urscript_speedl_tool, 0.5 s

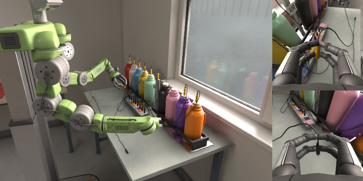R 96 653 1036, 21 47 86, 98 -14 -16, 0, tips 19 -5 130, 18 5 130, -18 10 129, -18 -10 129. L -104 590 1462, 62 60 -51, -69 12 -71, 4, tips 19 11 144, 18 -8 144, -18 -12 145, -18 13 145. Base. Camera 791, 0 39 92, 100 1 0

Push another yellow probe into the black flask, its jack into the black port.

speedl(in_tool([0.082, 0.128, -0.024, -0.26, 0.60, 0.27]), a=5) # right
rq_move(255) # right
set_thumb([0.000, 0.000, 0.000]) # right
set_index([0.000, 0.000, 0.000]) # right
set_middle([0.000, 0.000, 0.000]) # right
set_ring([0.000, 0.000, 0.000]) # right
speedl(in_tool([0.211, -0.052, 0.038, 0.14, 0.47, -0.15]), a=5) # left
rq_move(250) # left
set_thumb([0.000, 0.000, 0.000]) # left
set_index([0.000, 0.000, 0.000]) # left
set_middle([0.000, 0.000, 0.000]) # left
set_ring([0.000, 0.000, 0.000]) # left
set_base([0.000, 0.000, 0.000])
